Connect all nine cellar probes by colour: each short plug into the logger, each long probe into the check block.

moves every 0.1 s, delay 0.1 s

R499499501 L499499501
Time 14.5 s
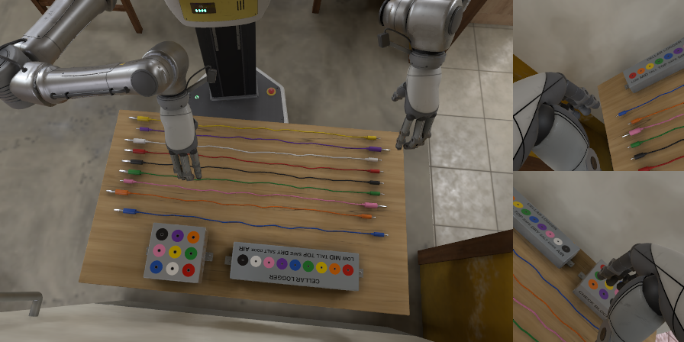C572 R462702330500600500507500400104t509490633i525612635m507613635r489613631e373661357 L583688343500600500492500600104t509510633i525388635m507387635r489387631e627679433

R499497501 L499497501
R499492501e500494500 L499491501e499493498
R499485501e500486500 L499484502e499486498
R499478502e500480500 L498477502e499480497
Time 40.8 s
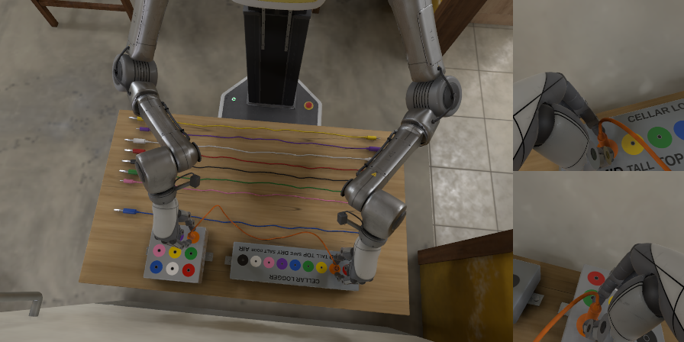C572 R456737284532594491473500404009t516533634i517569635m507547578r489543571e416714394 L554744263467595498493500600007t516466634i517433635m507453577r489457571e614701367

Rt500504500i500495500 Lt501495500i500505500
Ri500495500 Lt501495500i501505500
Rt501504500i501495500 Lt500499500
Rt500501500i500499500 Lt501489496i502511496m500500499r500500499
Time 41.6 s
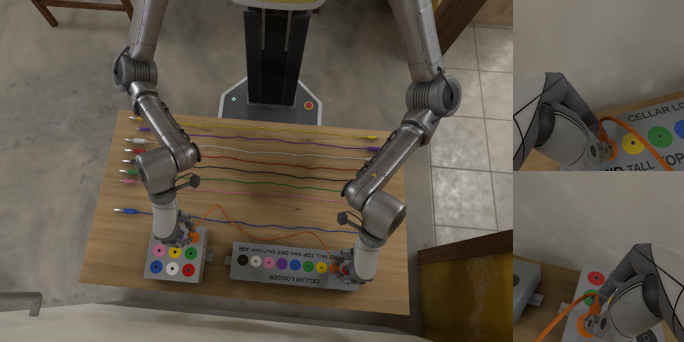C572 R456737284532594491473500404001t516538634i517563635m507548578r489543569e416714394 L554744263467595498493500600000t517460634i517439635m507453577r489457568e614701367

R498507501t505538480i508462478m500500497r500500497 L500504501t505462480i508537478m500500497r500500497
R498511502t504537481m500500497r500500497 L500508502t504466483i507534481m500500497r500499497
R499515503501500500500t504537481m500500497r500501497 L500512502t505463480i508537478m500500497r500499497
R500519502t504536481m500500497r500501497 L500514501t505462480i508538478m500500497r500499497
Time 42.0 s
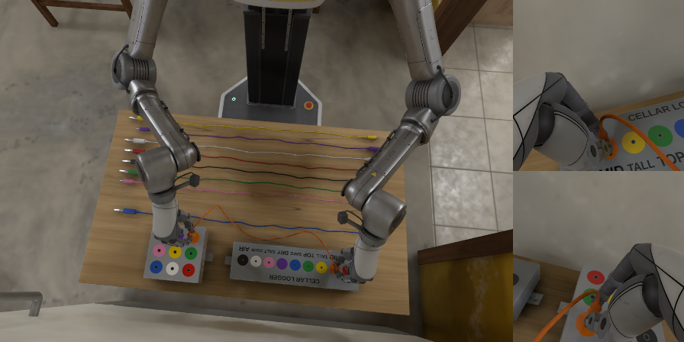C572 R456738285532594490473499404000t517539633i518563635m507548575r489543566e415713395 L554745263467594497493501600000t517460633i517438635m507452573r489456564e613701367

R499522501t505537481m500500497r500501497 L500516502t505463481m500500497r500499497
R499517501t505536481m500500497r500501497 L500515502t505463480m500500497
R499513502t505537481m500500497 Lt505462480m500500497r500499498
Rt505536481m500500497r500501498 Lt505463480m500499497r500499499
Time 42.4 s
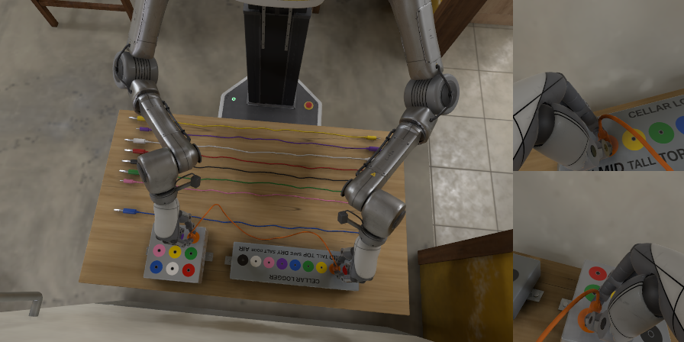C572 R456741285532594490473498404000t517540633i518564635m507548571r489545562e416714395 L555746263467594496493501600000t517459633i517438635m507452570r489455561e613702368

Rt505536481m500501497r500502499 Lt505463480
Rt505536481 Lt505463480r500499500
R499508501t505536481 L499508500t505463480
R499502499t505536481 L499502499t505463480
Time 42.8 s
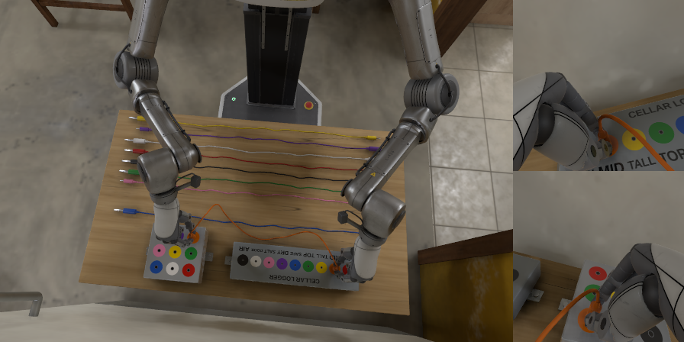C572 R456741285532594490473498404000t517540633i518564635m507549568r489547560e416714395 L555746263467594496493501600000t517459633i517438635m507451567r489453560e613702368

R499499499t505536481 L498499499t505463480
R499496500t505537481 L498496500t505462480i508537478
R499496500t505537481 L499496500t505462480
Rt505537480 Lt505461479
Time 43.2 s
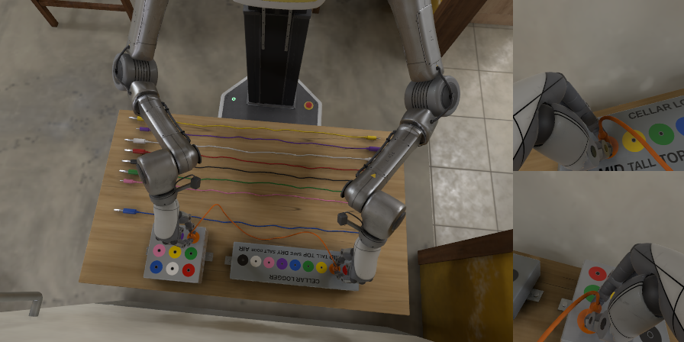C572 R456740284531595491473500404001t517539633i517563635m507549568r489547560e416714395 L555746263467595498493500600000t517460634i517439635m507451567r489453560e613702367

Rt505538480 L499496501t505461480
Rt505538480 Lt505461479
Rt504534484i507465481 Lt504465483i507534481
R499498501t502516494i503483494 L499498500t502483494i503516494e499496496
R499500501t500500499i501500500 L499500500t500501500i500499500
R499501501t500499500i500501500 L499501501
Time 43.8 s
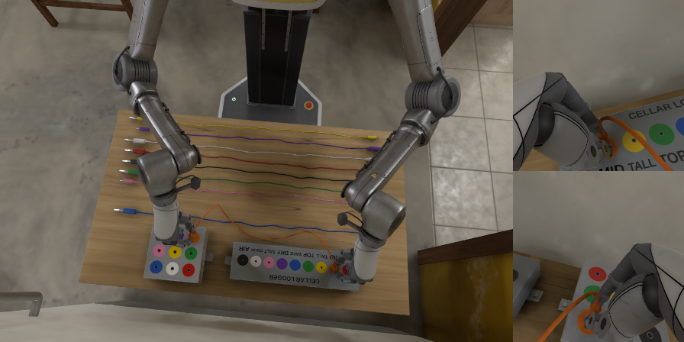C572 R456740284531595491473500404001t517539633i518563635m507549567r489547560e416714395 L555746263467595498493500600000t517461634i518439635m507451567r489453560e614701367

hold
R499493501i499500500 L500493501t500500499i500500499
R499482501t500499500i499501500 L501482501t500501500i500499500
R497471502500500501500t499495499i499505499m500500502r500499502 L503472502500500498500t499505500i499495500m500500502r500501502
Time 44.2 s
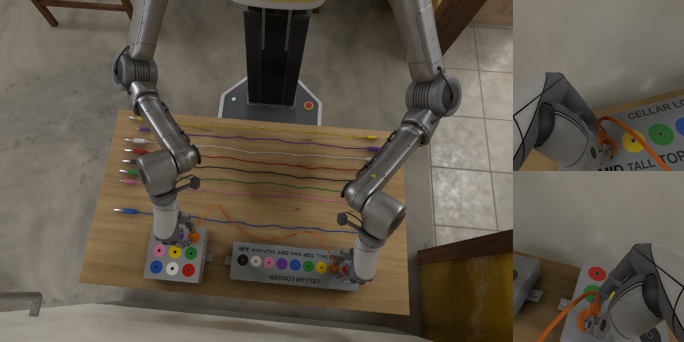C572 R455740284531595491473500404005t516536634i517565636m507549567r489547560e416714395 L554745263467594498493500600003t516463634i517437635m507451567r489453560e614701367

R494467505501500503500t499495500r500498505 L505467503500501496500t499505500i499494500r500502505
R489465509502499508500t499496501m500498507r500499506 L508465506500501491500t499503500i499496500m500502507r500501506
R484465512502498514500t500499501i500501501m500497507r500499506 L512466511500502486500m500502509r500501506
R479470519503497517500m500499507r500499505 L515471518500502483500r500501505
